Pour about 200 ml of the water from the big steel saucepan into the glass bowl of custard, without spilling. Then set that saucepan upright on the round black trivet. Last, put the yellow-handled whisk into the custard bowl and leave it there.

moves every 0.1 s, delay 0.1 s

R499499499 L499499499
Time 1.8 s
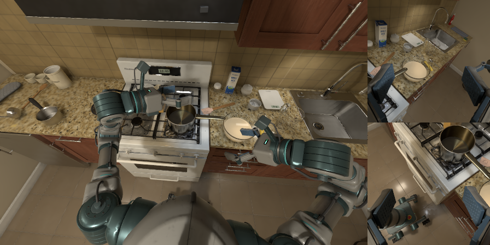C555 R541608303443566549563497578096e631624273 L497582335585522548553470421096e415639328

R499501503 L495502498500500501500
R498505508500498499496 L489506498499499503500
R497512518499496498500 L477513499498498506500
R496518529499495498494 L466519499497498509500
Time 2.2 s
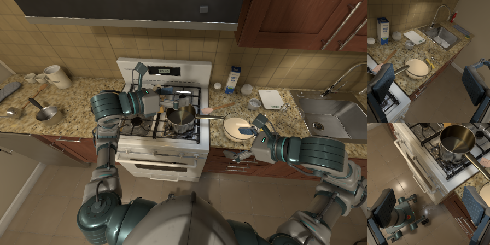C555 R541610306443567547561496579092e630626274 L494585335584525548554471421096e413639328

R495523536498495497500 L458525499496498512500e467508481
R494525539498494497497 L455527499495497513500e468509479
R494527540498494497500 L454528499495497513500
R495527541499494496497 L454528498495497514500
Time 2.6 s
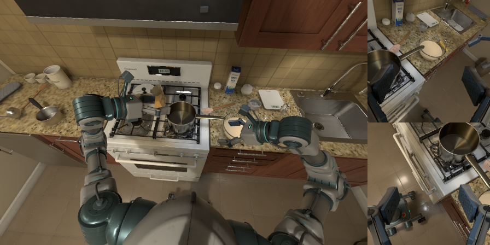C555 R539621322441571539553497585086e626634278 L476596335576542550562476425096e400642319

R496526540499494496500 L454528498495497514500e462505466
R497526540499494497497 L454528498495497513500e458501458
R497526540499494497500 L455528498495497513500e462500457
R497526540499494496497 L456528498495497514500e467500458
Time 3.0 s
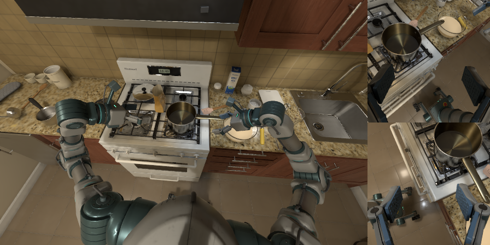C555 R538633340441575531544497590079e620640283 L457609335564559549569483430096e383645304

R497526540499494496500 L456527498495497514500e474500461
R497526540499494497497 L456527498495497513500e479501461
R497526541499494497500 L457527498495497513500e481500462
R497526541499494497497 L458526498496497513500e485499465
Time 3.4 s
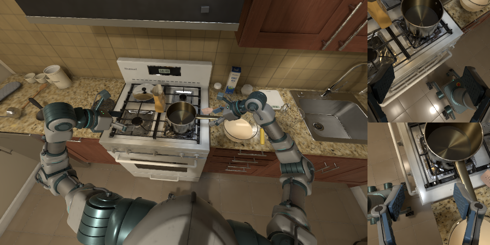C555 R536646358442579523535498594073e612643290 L438622334550573546574492433096e372646286

R498526540499494497500 L465521498497497511500e489498472
R498525540499494496497 L476514498497498508500e492496480
R498524540499495496500 L487507498498499505500e495495489
R498523538500495497500 Le497496495
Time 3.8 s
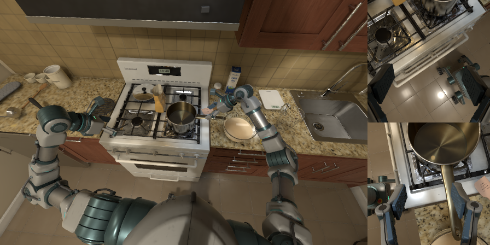C555 R534658376445582514525500597066e600642299 L425630334538581544577499436096e368647273

R498519531500496498500
R499512520500497498500
R500506510
hold
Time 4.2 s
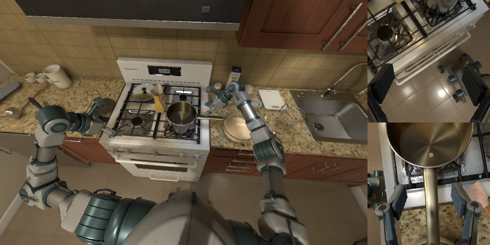C556 R533666387446584509518501598066e587637306 L424630333537582544577499436096e367645272

hold
hold
L501499499
hold
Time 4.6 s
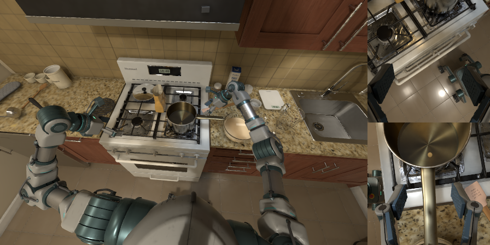C555 R534666388447584510519500598066e586636307 L424630334537582544577499436096e367645272

hold
R501497498
R502496497
hold
R501498498
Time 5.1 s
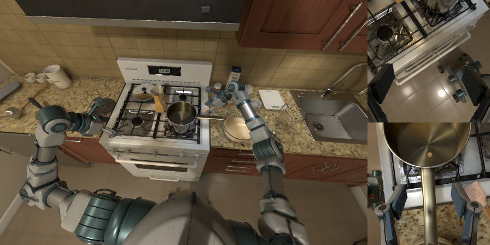C555 R534666388447584510519500598066e586636307 L424630334537582544577499436096e367646272

hold
R500499498500500500497
R500503498500500501497
R499509499501500502497
R497518499501500504500
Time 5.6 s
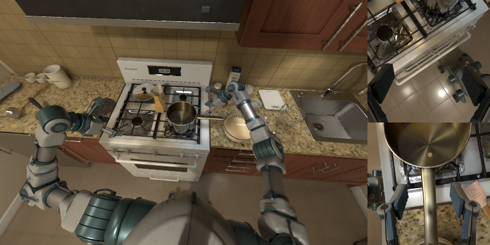C555 R534666388446584510519500598063e586637307 L424630334537582544577499436096e367646272

R496526499501500506500
R495531499502500507500
R494532499502500507497
R494529499501500505500
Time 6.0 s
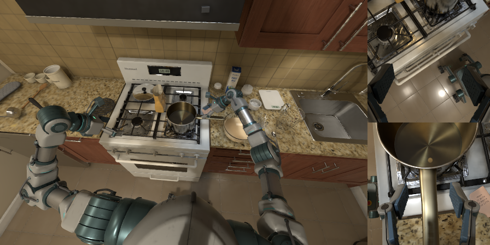C555 R531677388440579511519500598062e585644305 L424630334537582544577499436096e367646272

R495523499501500503500
R496516499
R497511499
R499505499
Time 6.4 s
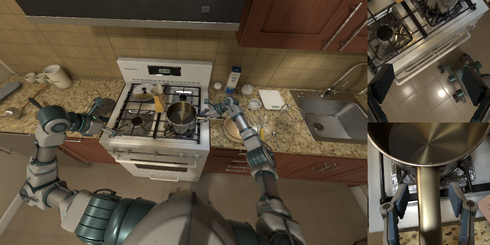C556 R529688388436576512518500598059e583649303 L424630334537582544577499436096e367646272

hold
hold
R501498498500500500460
R501498498500500500460
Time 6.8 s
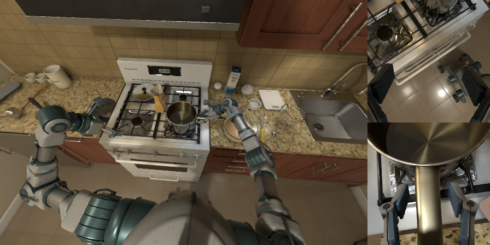C555 R528690388436576512519500598059e582650304 L424630334537582544577499436096e367646272

R500498498500500500460
R501498498500500500460
R501498499501500500468
hold
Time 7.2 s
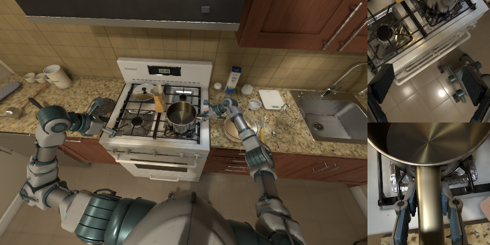C555 R528690388436576512519500598031e582650304 L424630334537582544577499436096e367646272

hold
hold
R500497499501500502500
R500496499501500503500
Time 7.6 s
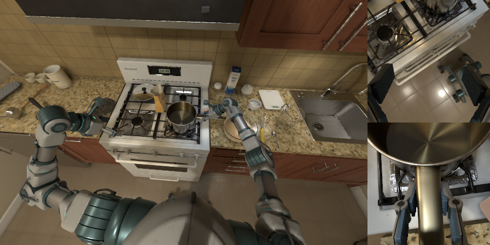C555 R528690388436576512518500598031e582650304 L424630334537582544577499436096e367646272

R500494499501501504500
R500491499501501505500
R500487498501501505500
R501483498501501505500
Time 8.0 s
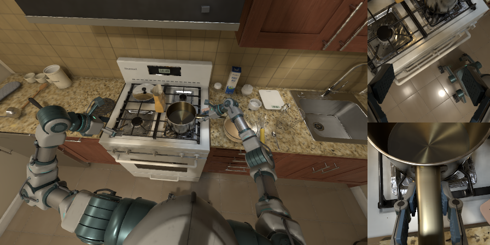C556 R528689388432573512518501598031e582650303 L424630333537582544577499436096e367646271

R501473498
R500463498
R501453496
R502453495
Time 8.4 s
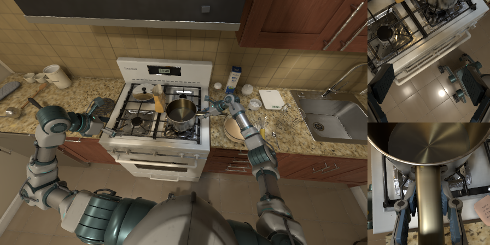C556 R528680388434574512519501598031e584647303 L424630333537582544577499436096e367646271

R501459496
R500467497
R501475498
R501481498502500507500
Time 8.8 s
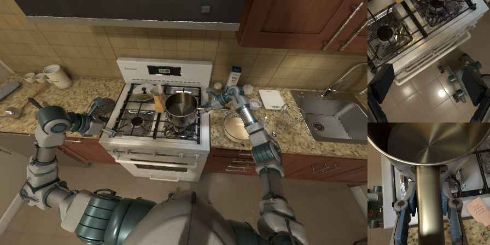C556 R528666388434574512519501598031e586641304 L424630333537582544577499436096e367646271

hold
hold
R501493496
R501493496502500508500
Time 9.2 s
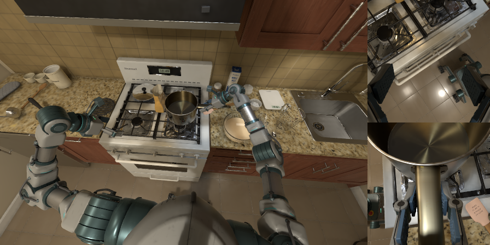C556 R528664388433573513519500598031e587640305 L424630333537582544577499436096e367646271

R501493497502500510500
hold
R501494497502500507500
R501494496
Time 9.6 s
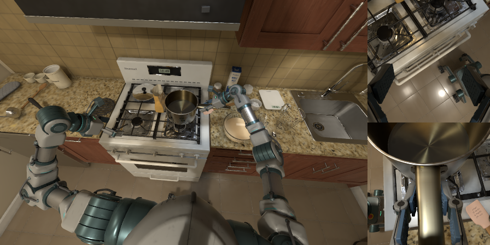C556 R528664388431571513519500598031e587641304 L424630333537582544577499436096e367646271

R501493496502499507500
R501493496502499508500
R501493497502500508500
R501494497
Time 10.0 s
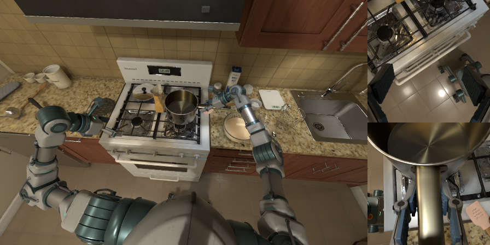C556 R528664388430570513518500598031e587641304 L424630333537582544577499436096e367646271

R502493497
R505493495
R510492493501501506500
R518490490501502506500e508504496
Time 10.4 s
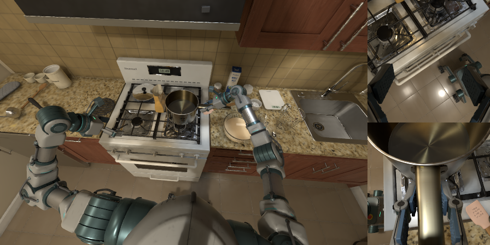C556 R529664388430570513519500598031e588642304 L424631333537582544577499436096e367646271

R526489488501502505500e513504494
R535487485501503505500e521504491
R541489483500504504500e527506488
R545486482501504503500e528502487
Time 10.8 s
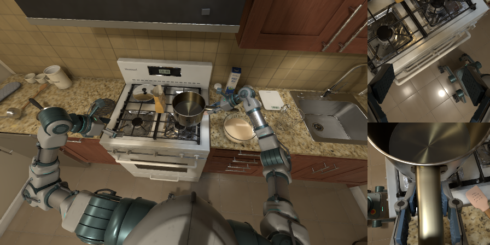C556 R542664383433572515523501597031e596644300 L424632333537582544577499436096e368647271

R545486481501504504500e527502485
R546485481501505504500e526500485
R546486481501505503500e525499484
R547486481501505503500e524498485
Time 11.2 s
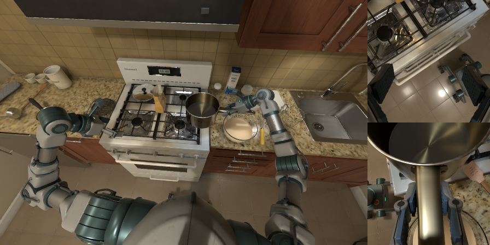C556 R560660377437575518529502596031e608643292 L424631333537582544577499436096e367647271

R547485482501504503500e522497485
R546486482501504503500e521496484
R546486482501505503500e520495484
R546486481501505503500e519494484
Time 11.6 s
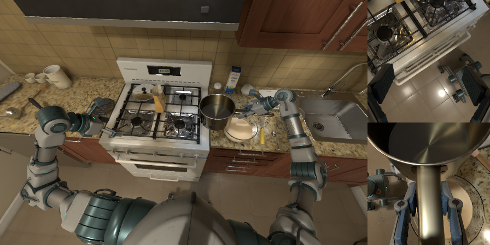C556 R580655370442579519535503594031e618640285 L423631333537582544577499436096e367646271

R546486481502505503500e517494483
R546486482502505503500e516493485
R547486482502505503500e515493485
R546487481501505502500e513493486
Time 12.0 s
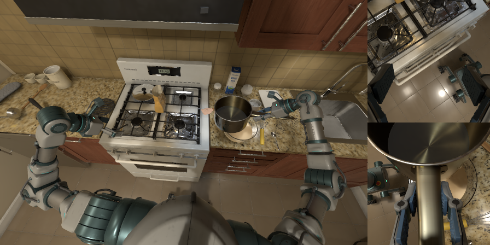C556 R598652364446581522541503591031e625637277 L423631333537582544577499436096e367647271

R545485482502505502500
R545486482502505502500
R544485482501504502500
R540483484500504499500
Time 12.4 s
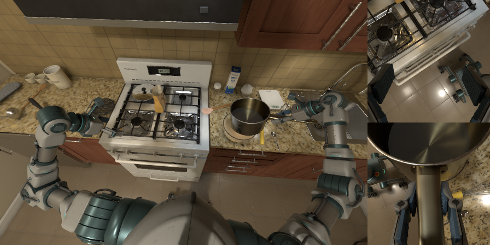C556 R620649356452585523547503588031e630632271 L423631333537582544577499436096e366646271

R533481487499504496500
R518481493498503494500
R502482499497501494500
R491482503497500494500e494484512
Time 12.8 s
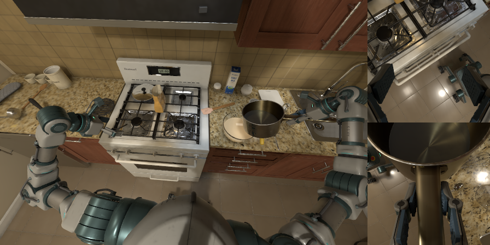C556 R632644353466592518552502585031e631625271 L423630334537582544577500436096e365646272

R488483504496500494500e494478513
R487484504497500494500e493482512
R487485503498499495500e492484511 Le500499500
R489488502498499496500e492487510 Le500499501
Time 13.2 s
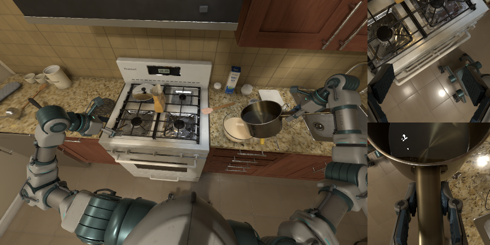C556 R628639355483598508552502585031e629617276 L423630333537582544577499436096e366646271

R492489501498500497500e492489510
R494491501500500499500e495492507 Le499498502
R495491500501500501500e497494504 Le500498500
Re498493503
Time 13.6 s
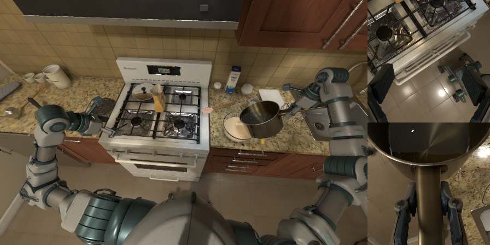C556 R626637356492600502552502586031e626611279 L423630333537582544577499436096e366646272

R497493497503500503500
hold
hold
hold
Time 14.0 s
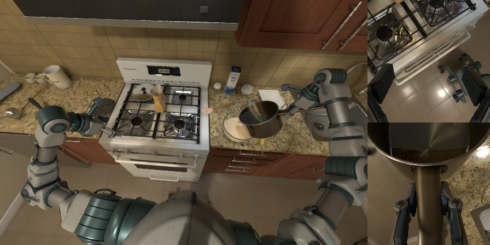C556 R626638356492600503552501586031e626611279 L423630333537582544577499436096e366646272

hold
hold
hold
hold
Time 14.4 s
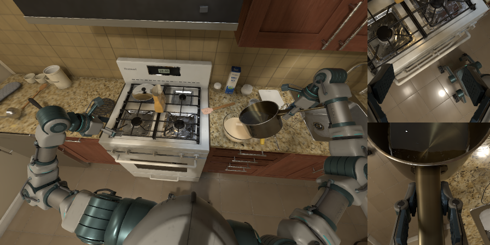C556 R625638357492600503552501586031e626611279 L423630333537582544577499436096e366646272

hold
hold
hold
hold
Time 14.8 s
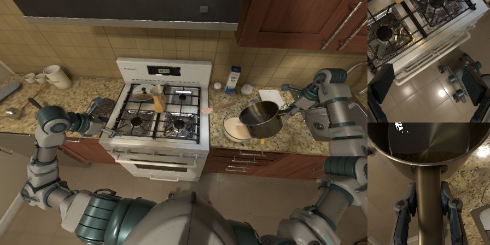C556 R626638356492600503552502586031e626611279 L423630333537582544577499436096e366646272

hold
hold
hold
hold
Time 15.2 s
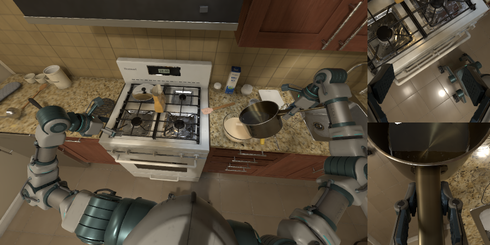C556 R626638356492600503552501586031e626611279 L423630333537582544577499436096e366646272

hold
hold
hold
hold
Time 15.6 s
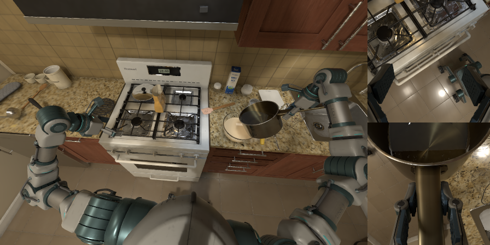C556 R625638356492600503552501586031e626611279 L423630333537582544577499436096e366646272

hold
hold
hold
hold
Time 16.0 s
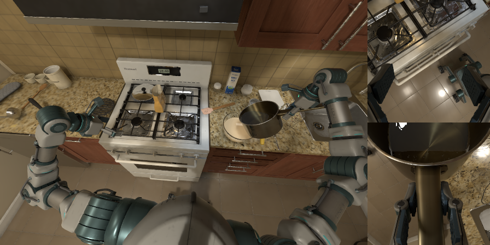C556 R625638356492600503552501586031e626611279 L423630333537582544577499436096e366646272

hold
hold
hold
hold
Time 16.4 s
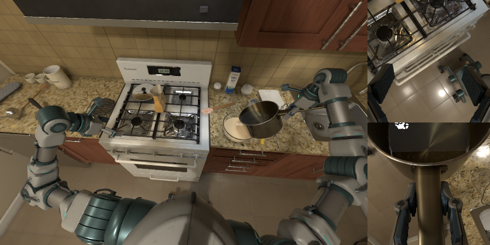C556 R625638356492600503552501586031e626611279 L423630333537582544577499436096e366646272

hold
hold
hold
hold
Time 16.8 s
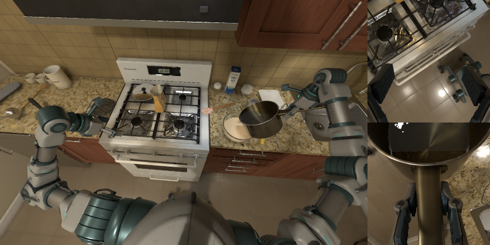C556 R625638356492600503552501586031e626611279 L423630333537582544577499436096e366646272

hold
hold
hold
hold
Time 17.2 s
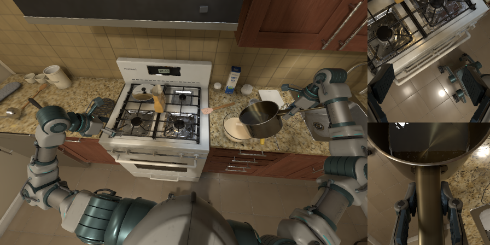C556 R625638356492600503552501586031e626611279 L423630333537582544577499436096e366646272

hold
hold
hold
hold
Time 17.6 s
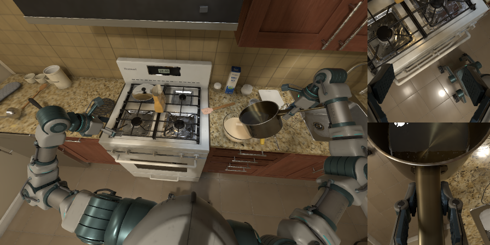C556 R625638356492600503552501586031e626611279 L423630333537582544577499436096e366646272

hold
hold
hold
hold
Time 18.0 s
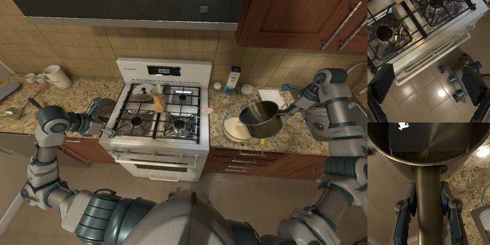C556 R625638356492600503552501586031e626611279 L423630333537582544577499436096e366646272

hold
hold
hold
hold
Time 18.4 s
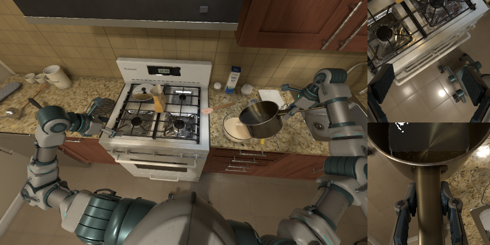C556 R625638356492600503552501586031e626611279 L423630333537582544577499436096e366646272

hold
hold
hold
hold
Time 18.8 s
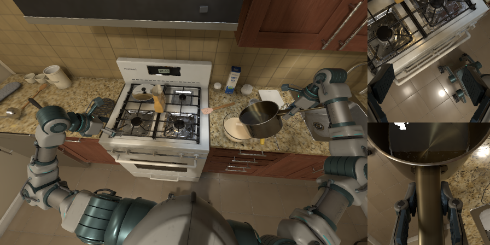C556 R625638356492600503552501586031e626611279 L423630333537582544577499436096e366646272

hold
hold
hold
hold
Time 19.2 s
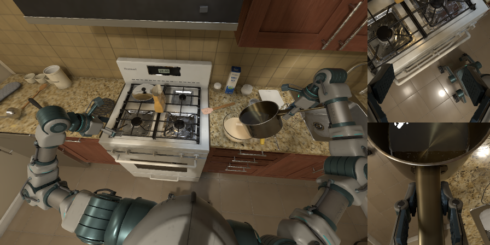C556 R625638356492600503552501586031e626611279 L423630333537582544577499436096e366646272

hold
hold
hold
hold
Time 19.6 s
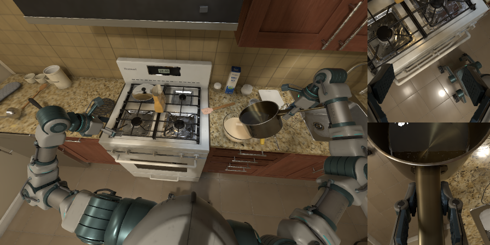C556 R625638356492600503552501586031e626611279 L423630333537582544577499436096e366646272

hold
hold
hold
hold
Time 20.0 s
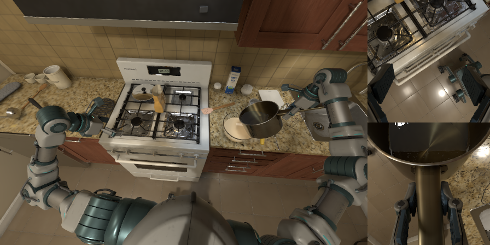C556 R625638356492600503552501586031e626611279 L423630333537582544577499436096e366646272

hold
hold
hold
hold
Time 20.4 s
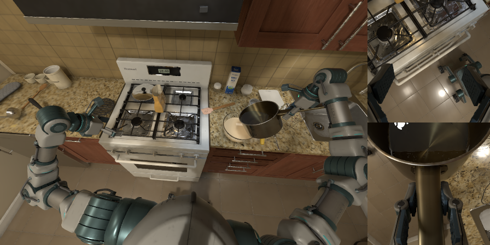C556 R625638356492600503552501586031e626611279 L423630333537582544577499436096e366646272

hold
hold
hold
hold
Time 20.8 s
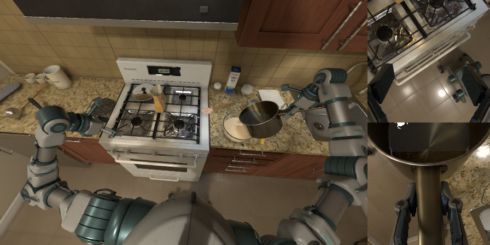C556 R625638356492600503552501586031e626611279 L423630333537582544577499436096e366646272

hold
hold
hold
hold
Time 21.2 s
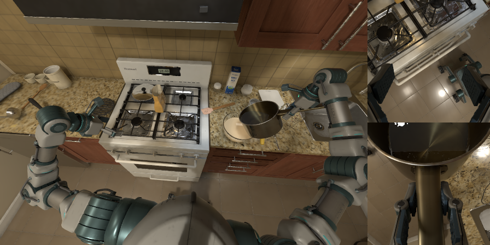C556 R625638356492600503552501586031e626611279 L423630333537582544577499436096e366646272

hold
hold
hold
hold
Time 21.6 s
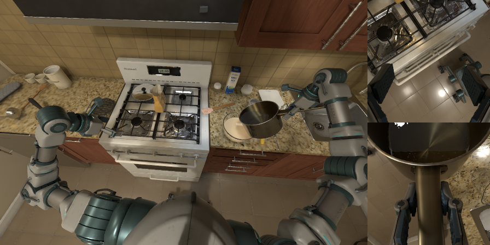C556 R625638356492600503552501586031e626611279 L423630333537582544577499436096e366646272

hold
hold
hold
R496490499501500501500
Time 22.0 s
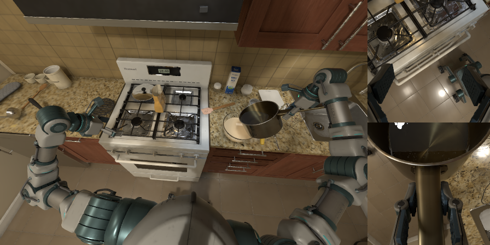C556 R625638356492600503552501586031e626611279 L423630333537582544577499436096e366646272

R494488501500500499500e492491509 Le499497500
R491487502499500498500e491488510
R491488501500500499500e492489508 Le499498499
R492489500500500500500e493491507
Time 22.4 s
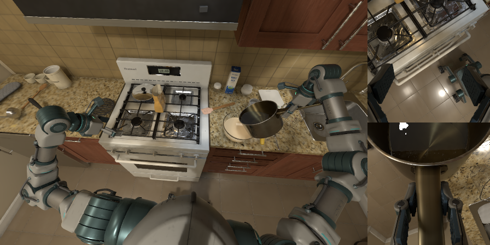C556 R624636358499600499552502586031e623608282 L423630333537582544577500436096e366646271

R494491499501500500500e494492506 Le499498501
R495491499501500499500e494492505 Le500498501
R495490500501500499500e494491505 Le501498501
R495491499501500500500e494492506 Le501499501
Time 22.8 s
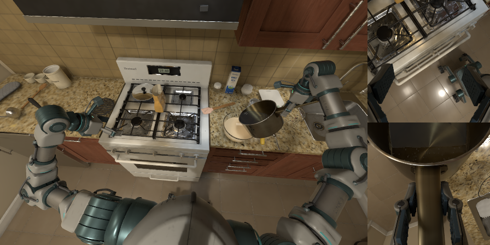C556 R622635359504600496552501585031e622605283 L423630333537582544577499436096e366645272

R495491499501500500500e494493506 Le501499501
R495491500501500500500e493492506 Le501499501
R495491500501500500500e492492506 Le501498501
R495491499501500500500e492493506 Le500498501
